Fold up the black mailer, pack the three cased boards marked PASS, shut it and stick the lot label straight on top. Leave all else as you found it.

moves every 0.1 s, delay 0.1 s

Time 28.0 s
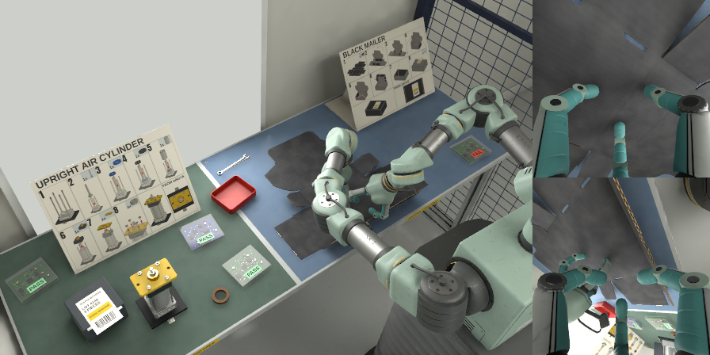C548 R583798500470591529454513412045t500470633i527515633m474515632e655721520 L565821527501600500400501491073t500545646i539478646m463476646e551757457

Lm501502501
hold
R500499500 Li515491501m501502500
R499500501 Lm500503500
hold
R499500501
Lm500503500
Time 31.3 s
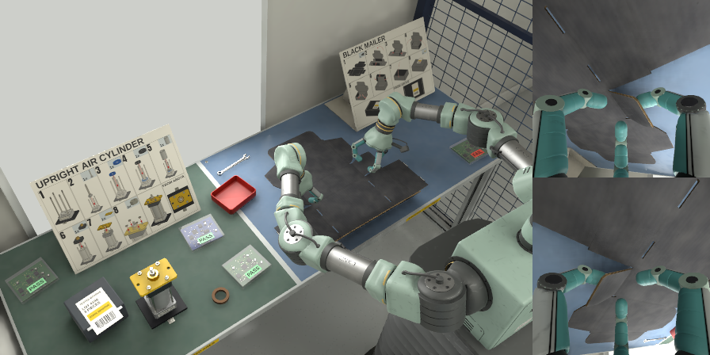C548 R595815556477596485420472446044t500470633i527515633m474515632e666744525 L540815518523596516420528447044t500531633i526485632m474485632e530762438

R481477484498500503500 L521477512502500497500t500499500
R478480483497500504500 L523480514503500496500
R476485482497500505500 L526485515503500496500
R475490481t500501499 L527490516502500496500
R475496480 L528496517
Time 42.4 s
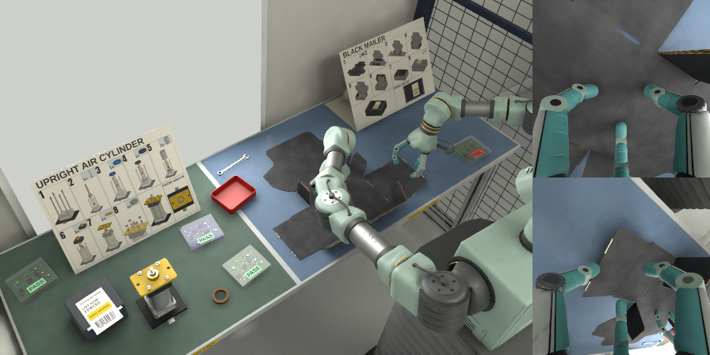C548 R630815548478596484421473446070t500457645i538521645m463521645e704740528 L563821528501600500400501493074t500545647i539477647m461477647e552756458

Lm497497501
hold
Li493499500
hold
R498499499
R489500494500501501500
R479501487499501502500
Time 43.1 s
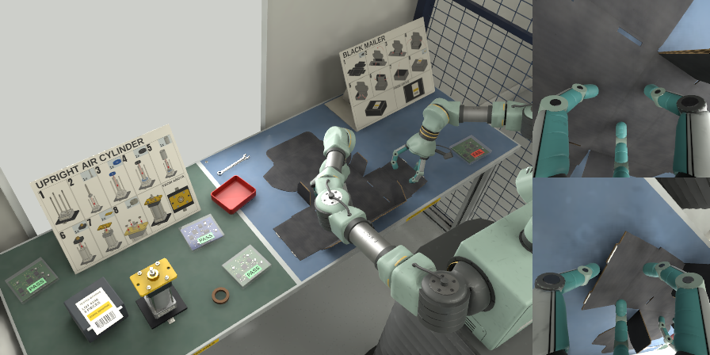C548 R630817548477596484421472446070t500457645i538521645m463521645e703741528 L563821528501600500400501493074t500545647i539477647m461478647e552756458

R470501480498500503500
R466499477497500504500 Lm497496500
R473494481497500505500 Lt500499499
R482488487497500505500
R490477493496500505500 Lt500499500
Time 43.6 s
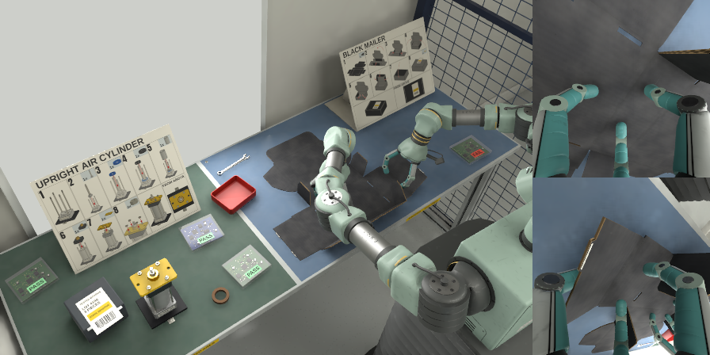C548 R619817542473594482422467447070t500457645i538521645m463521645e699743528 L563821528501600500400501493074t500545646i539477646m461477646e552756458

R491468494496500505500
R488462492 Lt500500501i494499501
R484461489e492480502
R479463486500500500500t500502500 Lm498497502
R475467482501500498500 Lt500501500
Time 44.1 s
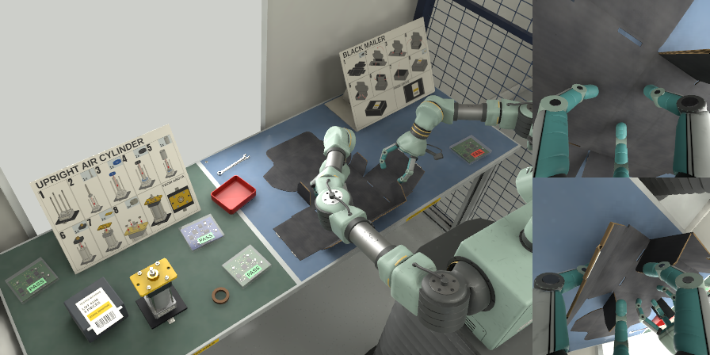C548 R614803538468592478424461448071t500455646i538521645m463521645e698738528 L563821528500600500400500493074t500544647i539477646m461477646e552756458

R471471480503500496500
R468476478504500494500t500503500 Li495499501
R467483477505500493500
R467489477505500492500
R471495480505500493500
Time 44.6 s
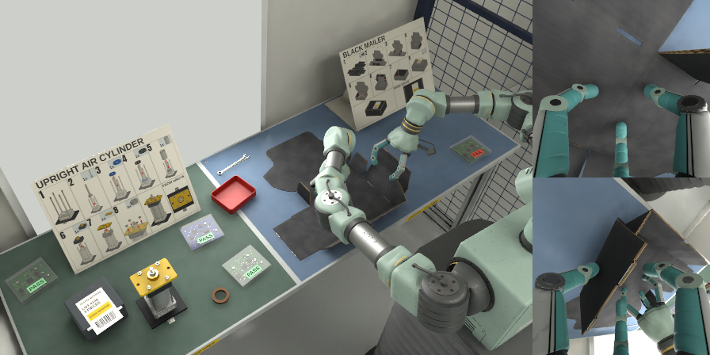C548 R603795531475595483421469447070t500457646i538521645m463521645e686730528 L563821528501600500400501493074t500545647i539477647m461478647e552756458

R476500483505500494500t500503499
R481503487504500495500
R485504489504500495500
R488500492
R491492493t500501500
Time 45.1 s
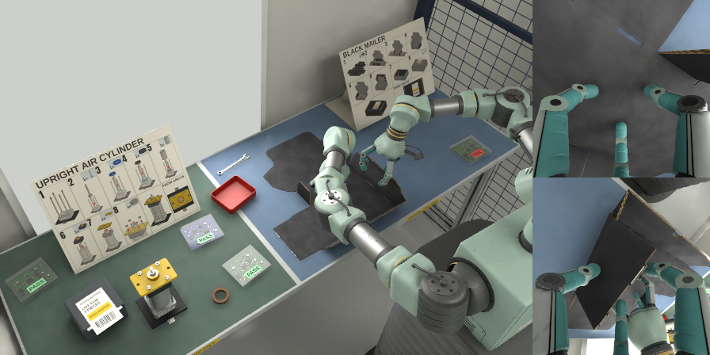C548 R596796526481597488419478445069t500458645i538521645m463521645e675727527 L563821528501600500400501493074t500545647i539477647m461477647e552756458

R495480497501500498500
R498467499501500498500t500500501
R501455501502500497500
R503450502
R503460501
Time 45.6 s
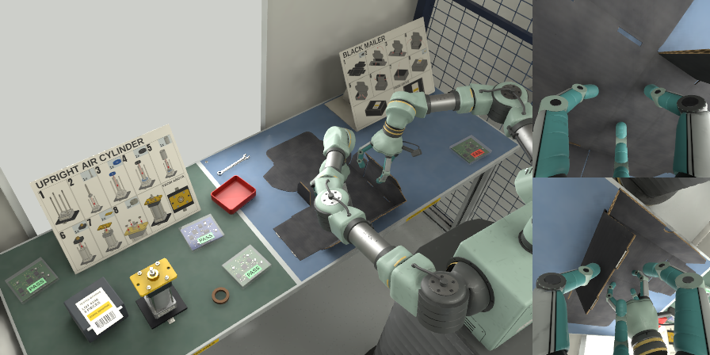C548 R594784525485598490419482445070t500458646i538521645m463521645e673719526 L563821528501600500400501493074t500545647i539477647m461477647e552756458

Rt500500499 Lt500499500
R501490500500500499500
Lm497497500
Rt500499500 Lt500500501
Lt500501500i495500500
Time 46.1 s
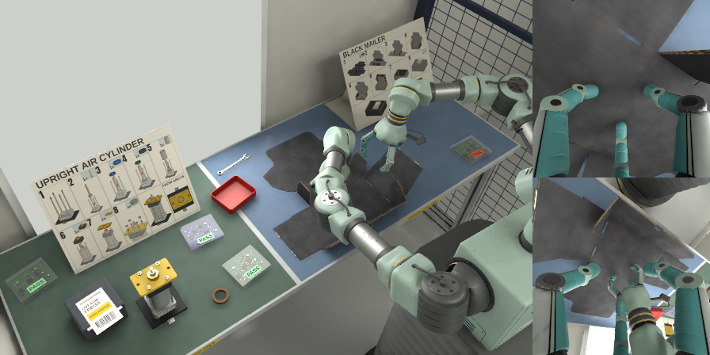C548 R595778525486598490418483445070t500458645i538521645m463521645e673715525 L563821528501600500400501493074t500545647i539477647m461477647e552756458

L500507498t500504500i498498500m495495500
L500498498i499498501m494495501
L500486498t500496496i495502496m502500498
L498471495t500489492i489507487m511506488
R500500498501498500500t500498501i501501501m498501501 L496455491t500488490m510507491e484478495
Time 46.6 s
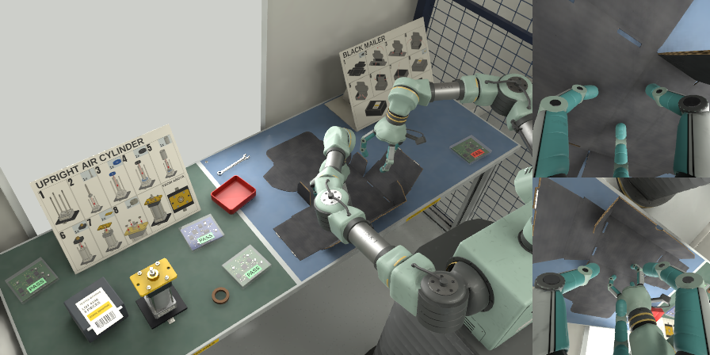C548 R595778526486599490418483445070t500457645i538521645m463521645e673715525 L563820528500600500400500493072t500544645i535478645m461476645e551755458

R499507497504487497500 L493448488t500488490i492506491m511507490e482475494
R496518495507474495500i501501501m499501501 L490449487500499500500t500491494i493505497m509506495
R492529494509464492500 L482458490500493500500t500494496i498502498
R490537494510461491500 L474469493500487500500i496502499m502501498
R487545492508467492500 L466482497500480500500t500497499m502501499
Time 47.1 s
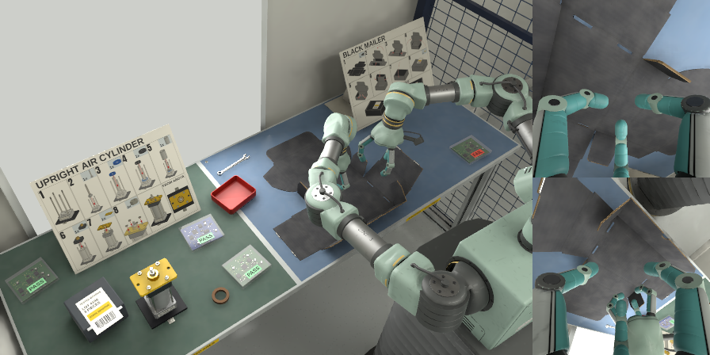C548 R593785525495600495438493422074t500455646i539522646m461523646e666716523 L558802524500600500401500488038t500528633i524486632m477487633e544746455

R486552488506476494500 L460491500500475500500t500506504i496502499m504503498
R484563484504486497500 L459500501500472500500t500501501i492505496m509505496
R484571482 L461506501500472500500t500496498i498501499m502501499
R488570486 L469514501500479500500t500495497i502499501m498499501
R493562491 L479521500t500497499
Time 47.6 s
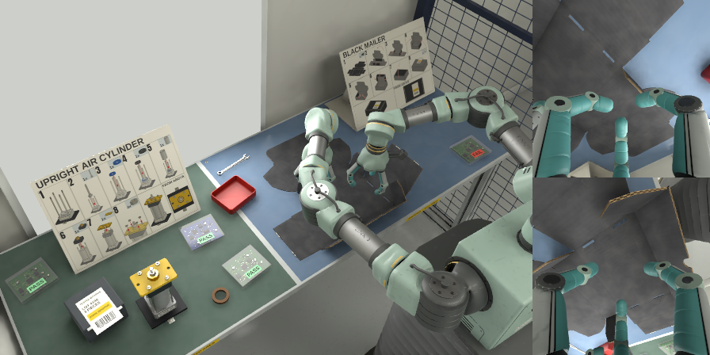C548 R587809520501600500457500410074t500455646i539522646m461523646e655729521 L543801525500600500410500455030t500525632i519489631m481489631e542745454

R498549496 L489529499
R500536498 L496531499t500496501i497502501m503502501
R501521499 L499525499t500494500
Lm504502500
R502511498i499501501m499500501 L500506499t500496500i496503500m505502500
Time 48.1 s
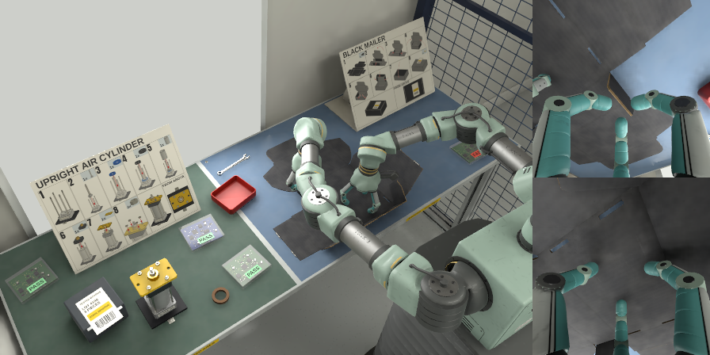C548 R586821519500600500457500410074t500455646i540522645m462522646e653738520 L540811525500600500412500452026t500521633i518489633m482490633e544750455

Ri499501502 Lt500497500i496503500m504502500
Rm499501502 L500500499500499500500t500497500i495503500m504503500
Rt500500501 Lt500496500i495502500m504503500
Lt500496500i495502500m504503500
Ri498502503m498501502 Lt500496500i495503500m505502500
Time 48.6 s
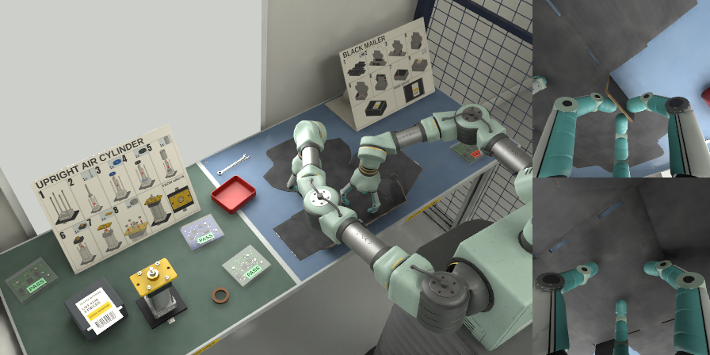C548 R586821519499600500457500410073t500455647i540522646m462522646e652738520 L540812525500600500413500451012t500515633i512493633m488493633e544751455

Lt500495500i495503500m505502500
Rt500501500m498502501 Lt500495500i495503500m505502500
Ri498503502m497502501 Lt500500499i495503500m505503500
Lm504503500
Rm497502501 Lt500496497i496504495m504503496
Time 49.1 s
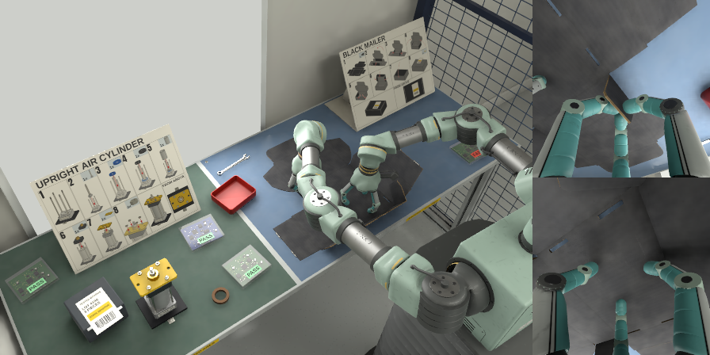C548 R586821519500600499457499410073t500455647i540522647m462522646e652738520 L540812525500600500413500451003t500512633i507495634m493496634e544751455

Lt500492496i492505492m507504493
Ri497503502 Lt500489494i489506489m510505490
Rm497503502
Ri497504502
Rm496503502
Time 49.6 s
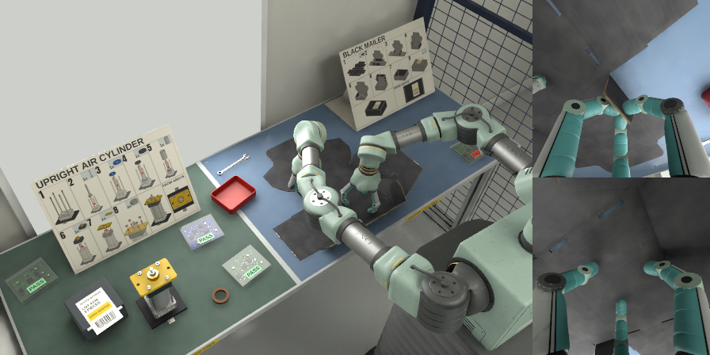C548 R586821519500600499457499410073t500455647i539522647m462522647e652738520 L540812525500600500413500451001t500510632i506495633m494495632e544751455

Rm496503501 L500499499
Ri497504501
hold
Rm496503501
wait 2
Ri497504501m495503501
hold
Rt500499500 L502497497
L504494494
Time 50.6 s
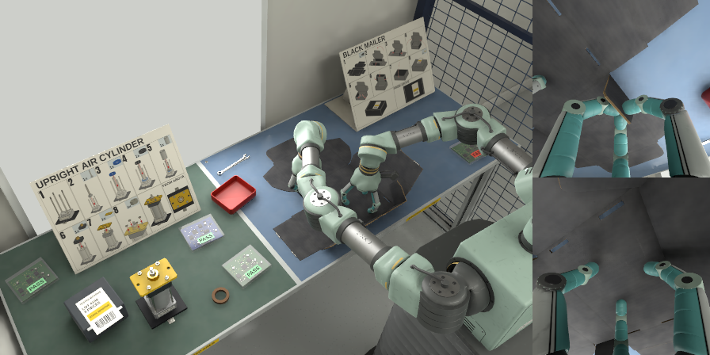C548 R586821519500600499457499410073t500456647i539522646m461522646e653738520 L540812525500600500413500451001t500510632i506495633m494495632e544751454

L507492489
L509490485
Rt500499500i497505502 L513490481
Rm495504502 L515490477
L518493474500500500500
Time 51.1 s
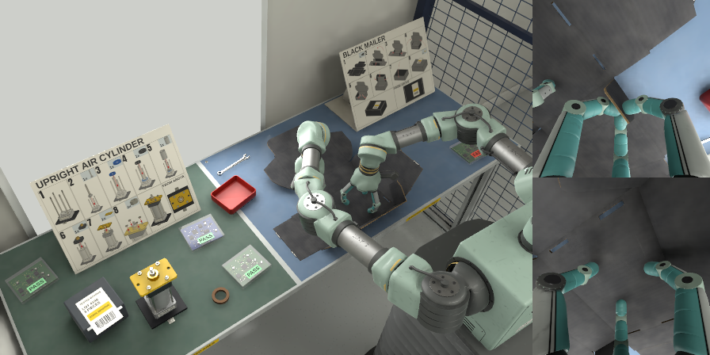C548 R586821519500600499457499410074t500456646i540522646m462523646e653738520 L543810521499600501413500451001t500510633i505495633m494496632e538751449

Rm494502502 L519496472501500500500
L520501471502500501500
Ri496504501m493500501 L520506472503500502500e483510479
Ri495504501 L519512474504501502500
Rm492499501 L518518476504501502500
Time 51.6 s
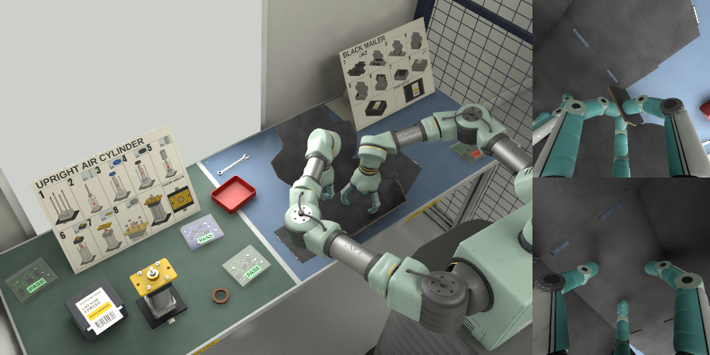C548 R586821519499600499457499410075t500455646i540523647m462525646e653738520 L549809511497600504413499451001t500511633i505495632m493496632e530754441

L516523479504501502500e491515484
Rm492499501 L513526482503500502500e494513488
Rm493498501 L509522488
Rt500501500 Li491508492
hold
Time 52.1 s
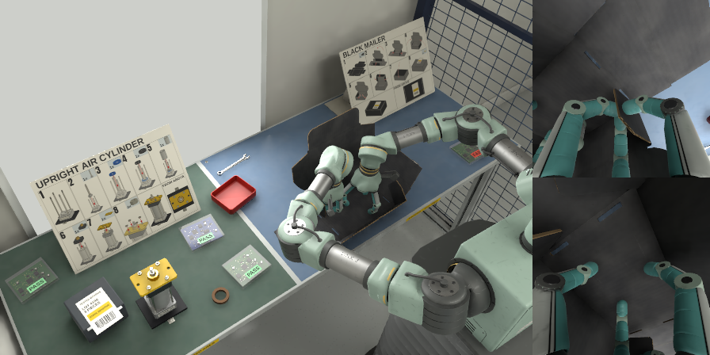C548 R586821519500600499457499410075t500454646i539522646m461524646e652738520 L554816504494599509413499451001t500510632i505495632m494495632e527758436

hold
Rm493497502
hold
R501507501t500497500i501507501m489499501 Lt500490494i489509490m512508491
R502486500t500496500 L500507500t500488492i487510487m514509488
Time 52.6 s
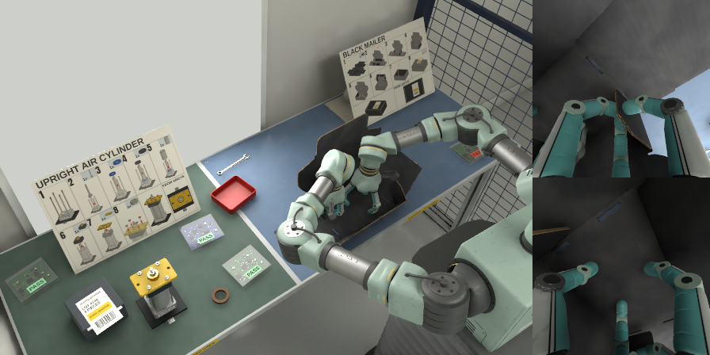C548 R586821519499600499458499409074t500455646i539522646m461524647e653738520 L555816504494599509413499451001t500510632i505495632m494495632e527758436

R504460500501500499500t500495500i502507501m488499501 L501509499i486510487
R507436499501499499500t500498500i504506501m491500501
R514421499501498500500i503498500m503501500 L502505497
R531427501500498501500i502496499m507502499
R548438505m507501499
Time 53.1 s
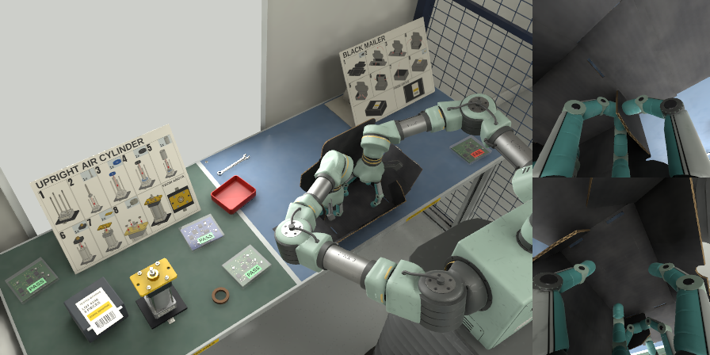C548 R589804519500600500459500409086t500451646i542528648m452524648e658724522 L554818504494599509413500451001t500510632i505495632m494495632e527759435

R563449509498500501500e566464512
R572456512498500501500m502500500e572468509
R576463515498500501500
R576470519498500502500
R574482528
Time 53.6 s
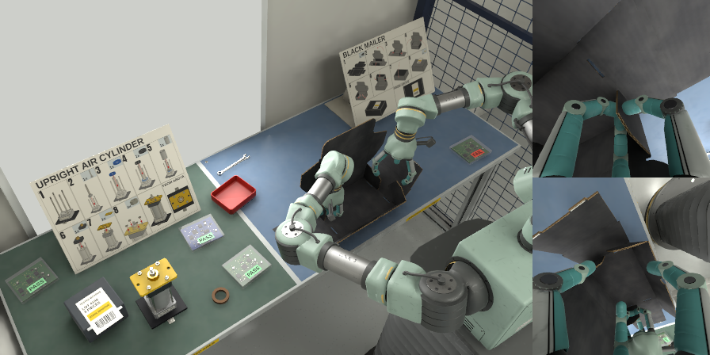C548 R615784524497600499459498409082t500451646i542525647m457525647e686711525 L554818504494599509413499451001t500510632i505495632m494495632e527759435

R572493536498500502500
R569503542
R565511543498500502500
R554523537
R542536529498500502500
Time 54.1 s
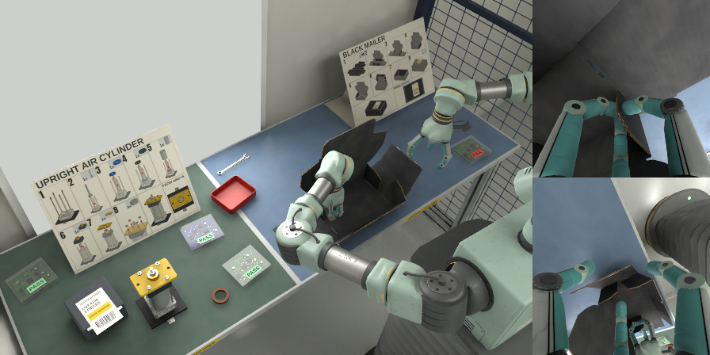C548 R641785539494600496459494409082t500451646i542525647m458525647e712714524 L554818504494599509413499451001t500510632i505495632m494495632e527759435

R528548519498500502500
R517553511498500503500t500498500i502501500m498501500
R503545500500500504500
R490531489501500507500t500497500i504501500m497502500
R479513479502501509500i503501500e502513501
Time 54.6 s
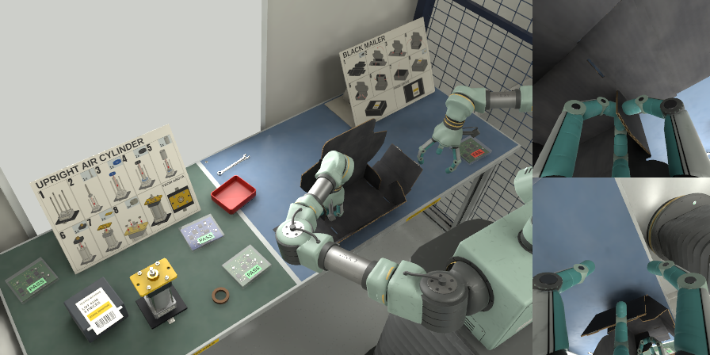C548 R648803544490599494460491409086t500449646i544526647m456526647e718726524 L554818504494599509413499451001t500510632i505495632m494495632e527759435

R473499472502501512500e502506500
R470489468503502513500
R469484466503502515500
R469485465503503517500
R470488465502504519500
